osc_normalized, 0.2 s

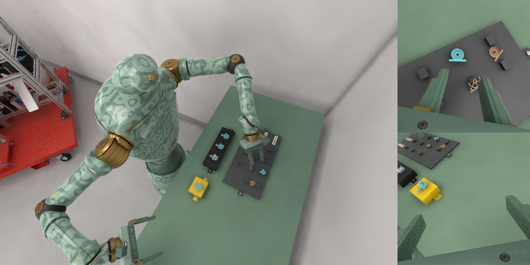R 350 -424 171, 58 60 -55, 69 -72 -5, 110. L 608 47 73, 43 -42 -80, -69 -72 0, 42. Base. Camera 565 -361 916, -29 45 -85, 91 42 -8

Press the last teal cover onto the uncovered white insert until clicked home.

[0.000, 0.000, 0.000, 0.000, 0.000, 0.000, -1.00, 0.156, -0.075, -0.082, 0.008, 0.018, 0.211, 0.24, 0.000, 0.000, 0.000]
